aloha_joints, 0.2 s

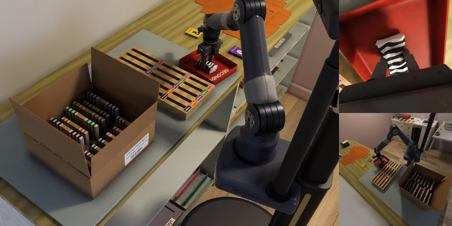R joints 52 49 73 -1 58 -29, 382 -416 38, -1 -1 -100, -39 -92 1, 40. Torso joints 582. Base. Camera 66 1012 1121, 23 -68 -70, -93 -37 6
[0.909, 0.860, 1.269, -0.010, 1.012, -0.501, 0.37, 0.582, 0.000, 0.000, 0.000]

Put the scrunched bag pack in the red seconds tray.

[0.909, 0.861, 1.265, -0.010, 1.015, -0.501, 0.63, 0.582, 0.000, 0.000, 0.000]
